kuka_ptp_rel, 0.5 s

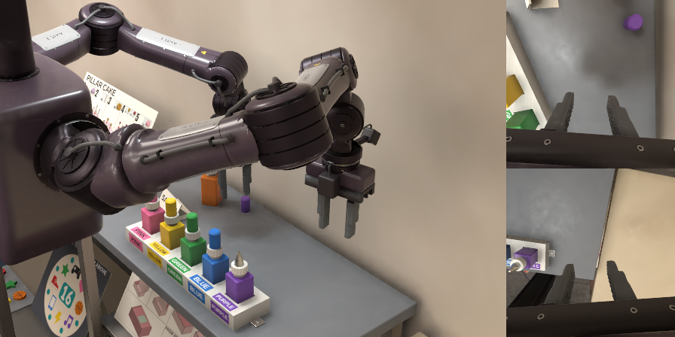R joints 133 56 -130 105 -82 21 119, 466 -322 247, 0 0 -100, 23 -97 0, 42. L joints 98 18 -111 78 -71 14 43, 541 69 122, -2 -6 -100, 95 -31 0, 44. Torso joints 804. Base. Camera -328 -1072 920, 56 69 -46, 78 -63 0

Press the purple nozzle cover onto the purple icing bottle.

R: PTP_REL {A1 -0.09, A2 0.06, A3 -0.06, A4 0.01, A5 0.11, A6 -0.09, A7 -0.02}
L: PTP_REL {A1 -8.37, A2 1.97, A3 4.39, A4 -14.72, A5 1.37, A6 -6.21, A7 40.01}
SET_torso({t1 0.9})
